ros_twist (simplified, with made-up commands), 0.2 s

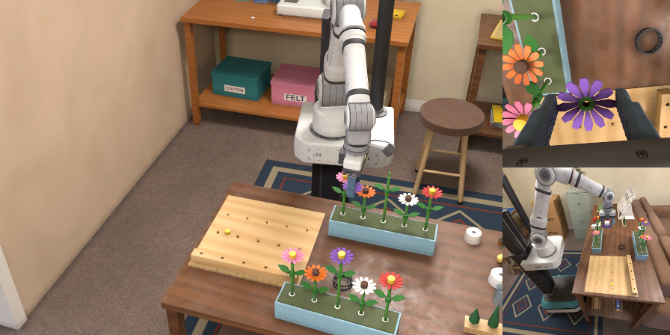R 571 89 244, -1 0 -100, 99 -16 -1, 58. Base. Camera 1943 80 1279, -80 -16 -58, -18 98 -3

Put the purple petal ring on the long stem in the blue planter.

twist: {linear: {x: -0.063, y: 0.178, z: 0.141}, angular: {x: 0.00, y: 0.00, z: 0.00}}
gripper: {position: 0.056}
cmd_vel: {linear: {x: 0.000, y: 0.000}, angular: {z: 0.00}}
